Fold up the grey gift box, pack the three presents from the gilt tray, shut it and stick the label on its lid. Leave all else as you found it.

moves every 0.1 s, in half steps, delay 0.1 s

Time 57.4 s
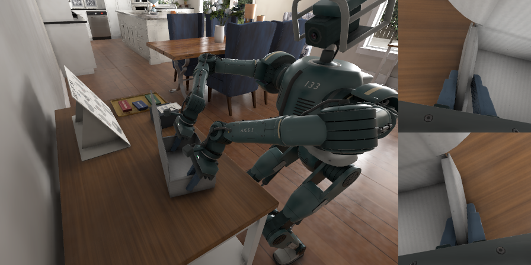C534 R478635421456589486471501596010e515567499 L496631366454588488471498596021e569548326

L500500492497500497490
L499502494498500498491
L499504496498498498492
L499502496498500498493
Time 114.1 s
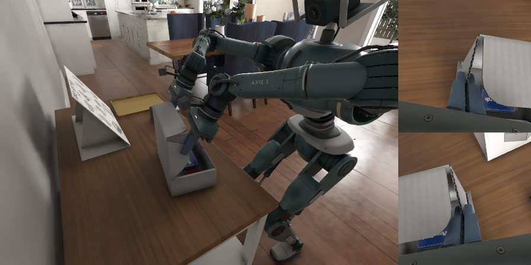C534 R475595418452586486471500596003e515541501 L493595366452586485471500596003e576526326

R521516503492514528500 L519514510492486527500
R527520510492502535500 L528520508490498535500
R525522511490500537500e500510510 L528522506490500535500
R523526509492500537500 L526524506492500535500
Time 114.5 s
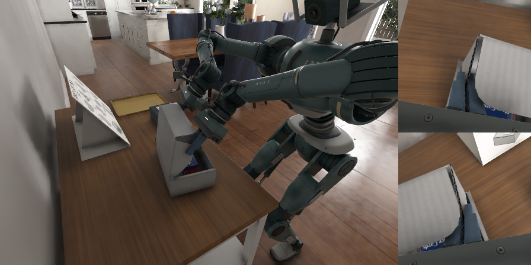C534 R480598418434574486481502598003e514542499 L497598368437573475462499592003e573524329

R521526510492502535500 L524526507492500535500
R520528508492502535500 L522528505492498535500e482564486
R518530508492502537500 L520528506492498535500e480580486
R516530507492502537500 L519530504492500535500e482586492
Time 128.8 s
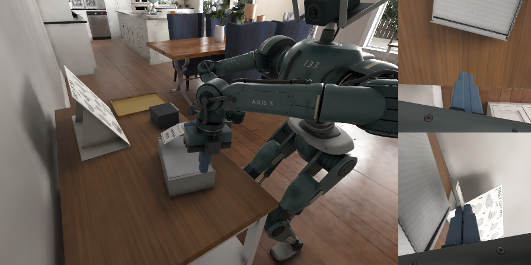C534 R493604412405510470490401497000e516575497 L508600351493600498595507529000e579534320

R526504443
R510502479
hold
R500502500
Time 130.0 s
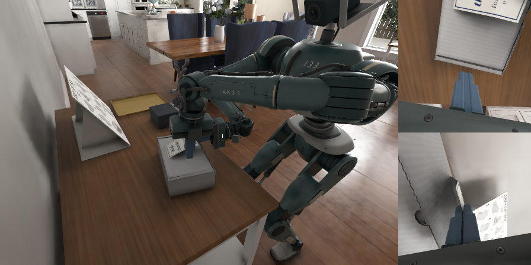C534 R497611403405510471491400497000e518583483 L496601370495600498596505529000e566535332

R502514502 L446506586502500500500e445516582
R502514502 L446508586e449518590
R502514502 L448514586502500498500
R502514500 L451524581
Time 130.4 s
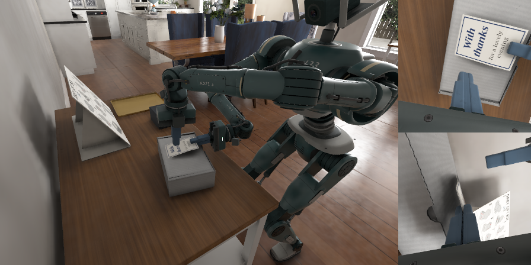C534 R498614403405510471491400497000e519584483 L485603388496600499596504529000e554538350

R502508500 L465554555
L481578527
L493570506
R500500500 L498544500
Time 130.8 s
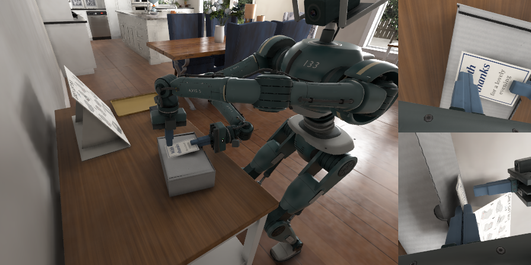C534 R498615403405510471490401497000e519585483 L479614398497600499596503529000e547547365

L500526498
L500524498e502506500
L500516498
hold
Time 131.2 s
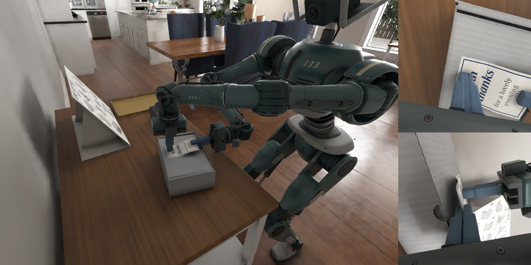C534 R498615403405510471491400497000e519585483 L479619398496600499596504529000e547550365

hold
R500498500500500500510
R500494500500500500509
R500494500
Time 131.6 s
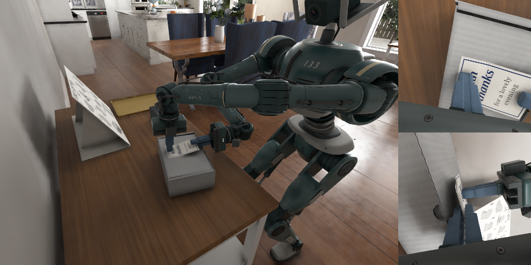C534 R498615403405510471491400497008e519585483 L479619398496600499596504529000e547550365

hold
R509500502
R518500506
R524500507
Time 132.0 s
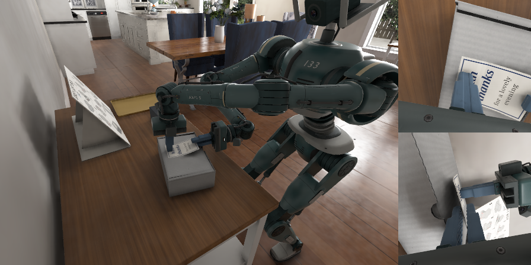C534 R500614404405510471491400497009e519585483 L479619398496600499596504529000e547550365

R525498511502500498531
R530492524502500491500e496492511
R529484545504500483500 L500514500
R506474560508500472500 L500502500
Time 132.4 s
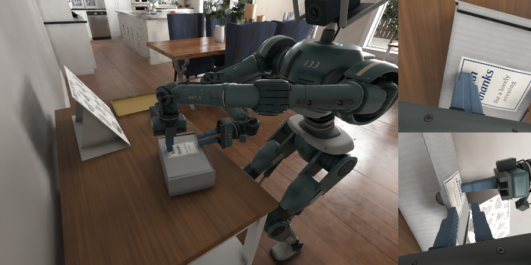C534 R506612408405514471487401496026e519586484 L479619398496600499596504529000e547550365

R478470573512502462500 L504490499
R464466578513502458500 L522488505
R464464578513500458520e500436607 L537492510
R462464576512500462500e509436605 L531510509
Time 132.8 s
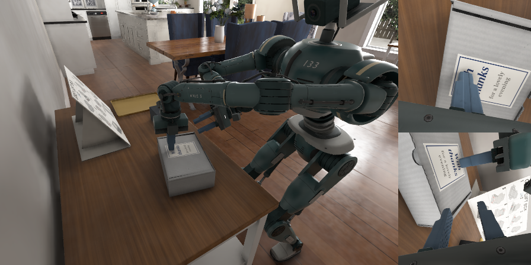C534 R502606423413541473461409488040e517578501 L482617398497600499596503529000e548548363

R458468577509500467500e521438602 L513522503
R456470578508500472500 L502518502
R452470577507500476500 L500508500
R449472575507502476500 L500498500
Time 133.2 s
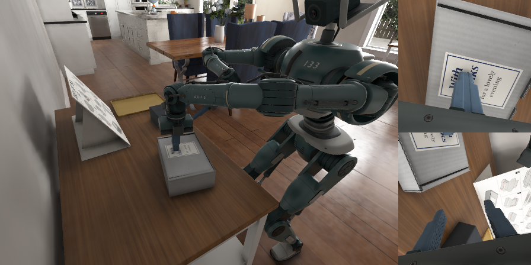C534 R494599439424561477442421482060e521565523 L484619399496600499596504529000e548548360

R452474570507502478500 L504490501
R471482546503500487500 L520488508
L538494512e508476480
L531510509
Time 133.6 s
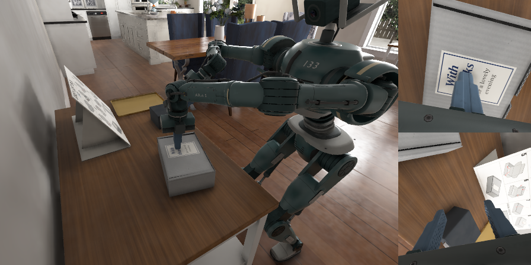C534 R486594451432570479433429480060e528558536 L487617400497600499596504529000e549547359

L511522502
L500520500
L500508500
L500500500
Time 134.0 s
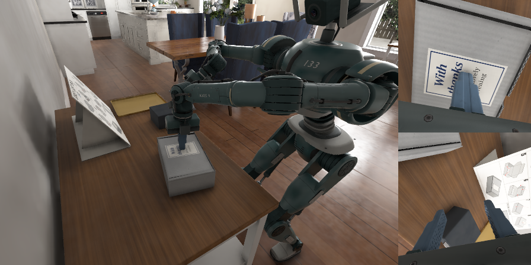C534 R486594451432570479433429480060e529558536 L490619401496600499596504529000e550545357

L502490502
L520488508
L538492512
L530510507
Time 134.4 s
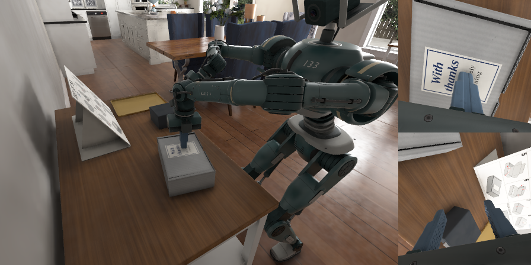C534 R486595450432570479433429480060e529558536 L493617402497600499596503529000e550544356

L511522504
L500520500
L500510500
L500500500
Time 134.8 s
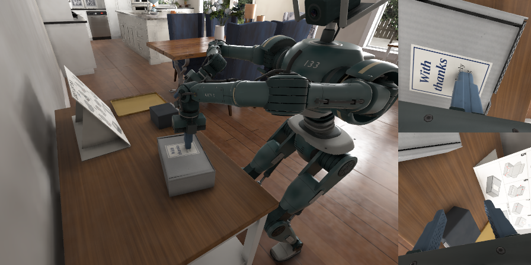C534 R486594450432570479433429480060e529558536 L496619402496600499596504529000e551544354

L504490501
L522488507e506480492
L538494512
L529510510
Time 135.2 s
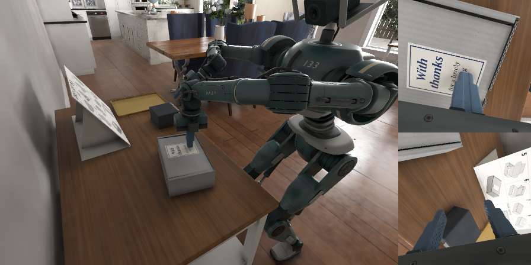C534 R486595450432570479433429480060e529558536 L498618403497600499596503529000e551542353

L511522504
L500518500
L500512500
R498502500
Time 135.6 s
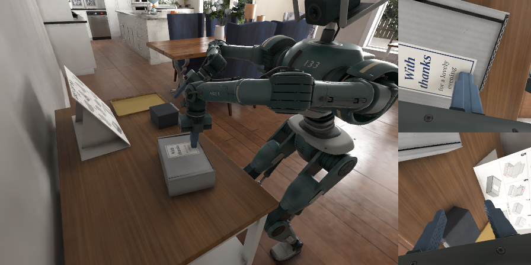C534 R486594450432570479433429480060e529558536 L501619404496600499596504529000e552542352

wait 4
R496502499502500498500
hold
R498500498500500500500
hold
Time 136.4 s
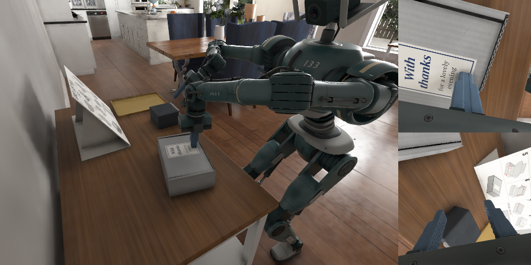C534 R486595450432571480432429480060e528558536 L501619404496600499596504529000e552542352

hold
L501468496
L505430487500500500540
L517420457500500502540e529452458
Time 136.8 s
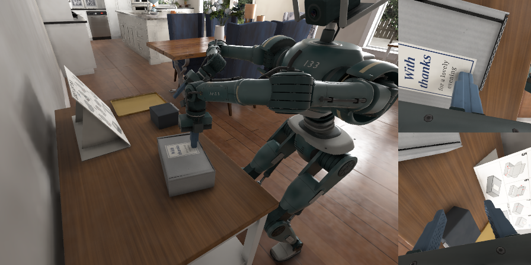C534 R485595450432570480433429480060e528558536 L501618404497600499596503529000e552541352

L530444425500500502540e545458434
L534462406500500500540
L535470402498500500538
L537472401
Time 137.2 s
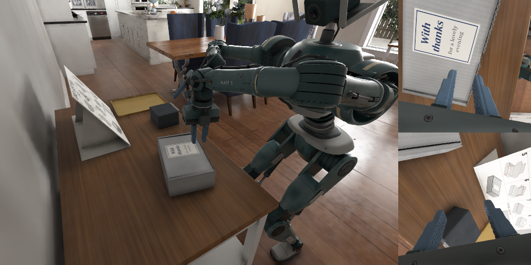C534 R485595450432570479433429480060e528558536 L506605391496600499596504529031e561533339

L537472401498500502500e568486429
L537472401e571488435
L537470401e575492440
L537472401498500500500e574500446
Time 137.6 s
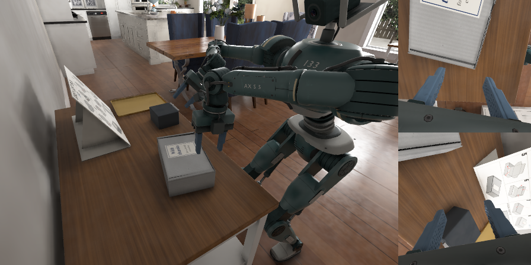C534 R485594450432570479433429480060e528558536 L514598370494600498595506529060e575530324

L534474408e571502453
L522484442
L510494479
L500500500
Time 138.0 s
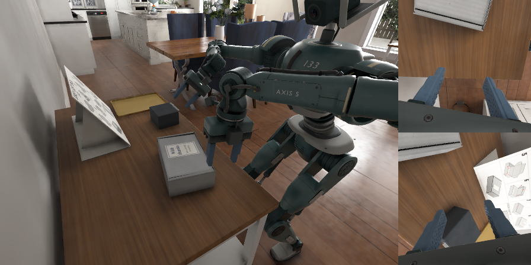C534 R486594450432570479433429480060e528558536 L520593352493600498595507529060e588531315

L498500502500500500500
hold
L500500500
hold
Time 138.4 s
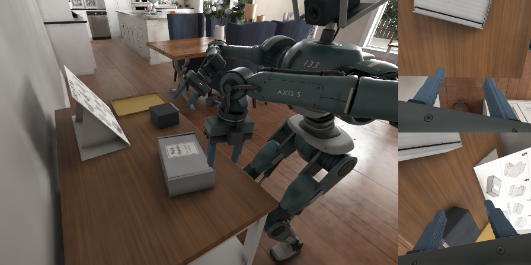C534 R485595450432570480433429480060e528558536 L520593352493600498596507529060e588531315

hold
hold
hold
hold
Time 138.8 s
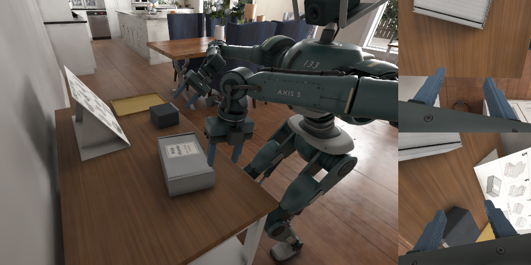C534 R485595450432570480433429480060e528558536 L520593352494600498596507529060e588531315

hold
hold
hold
hold
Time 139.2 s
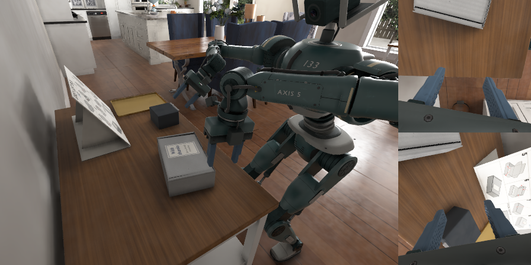C534 R485595450432570480433429480060e528558536 L520593352494600498596507529060e588531315

done
